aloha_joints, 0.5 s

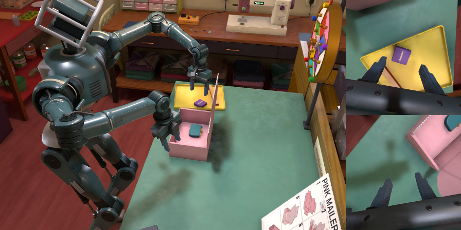R joints 117 53 -112 107 -78 72 -97, 475 -213 1022, 18 14 -97, 50 84 22, 50. L joints 108 45 -116 88 -77 78 -78, 517 264 958, 1 1 -100, -89 46 -1, 71. Torso joints 384. Base. Camera 658 -1124 1848, -15 78 -60, 98 19 -1
[1.889, 0.778, -2.024, 1.538, -1.344, 1.354, -1.364, 0.65, 2.038, 0.918, -1.953, 1.876, -1.363, 1.261, -1.690, 0.46, 0.384, 0.000, 0.000, 0.000]

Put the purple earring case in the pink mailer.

[1.839, 0.750, -2.022, 1.452, -1.350, 1.346, -1.506, 0.65, 2.038, 0.917, -1.954, 1.875, -1.363, 1.261, -1.691, 0.46, 0.384, 0.000, 0.000, 0.000]
